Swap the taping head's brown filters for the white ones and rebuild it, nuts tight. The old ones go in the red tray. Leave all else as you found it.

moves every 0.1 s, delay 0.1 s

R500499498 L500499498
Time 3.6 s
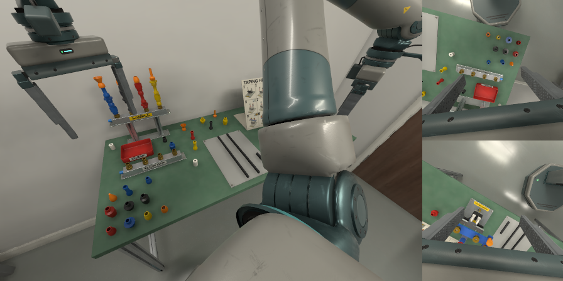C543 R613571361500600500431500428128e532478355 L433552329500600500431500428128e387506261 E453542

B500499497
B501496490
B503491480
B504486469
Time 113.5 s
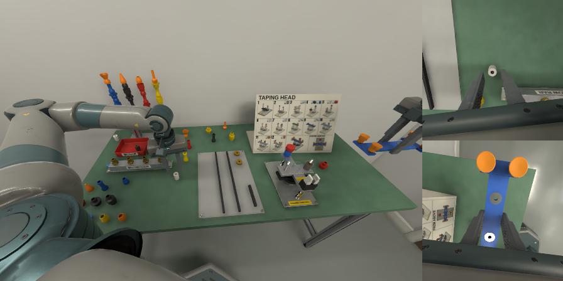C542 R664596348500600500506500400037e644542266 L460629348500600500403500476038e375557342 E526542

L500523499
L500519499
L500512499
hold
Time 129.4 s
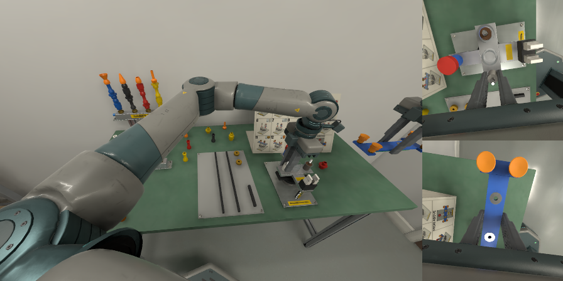C542 R664596347500600500506500400037e644543265 L573616341500600500506500400021e490548359 E526542

hold
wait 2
L499499500500500500500
hold
hold
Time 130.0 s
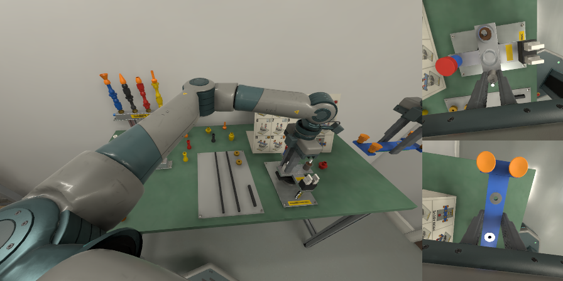C542 R664596348500600500506500400037e644543265 L574616341500600500506500400021e490549359 E526542

hold
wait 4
L498499499500500500524
hold
hold
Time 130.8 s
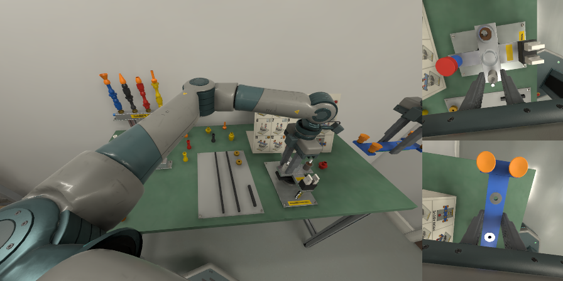C542 R664596347500600500506500400037e644543265 L574616341500600500506500400045e490549359 E526542

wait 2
L502499500
L508500500
L516500501
L524499501
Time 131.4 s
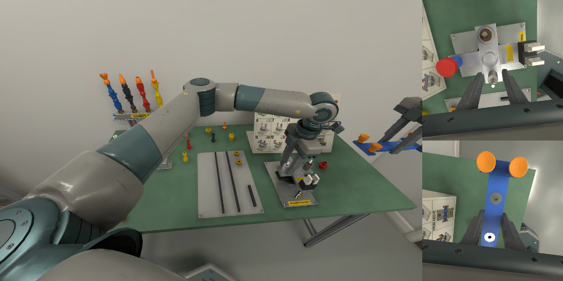C542 R664596347500600500506500400037e644543265 L575617341500600500506500400045e491549359 E526542

L525498501
L521498501
L512498501
L505498500
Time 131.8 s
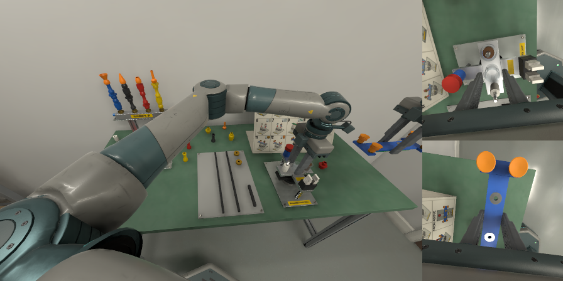C542 R664596347500600500506500400037e643543265 L583617342499600500506500400045e498549355 E526542

hold
hold
hold
L498499499500499500482
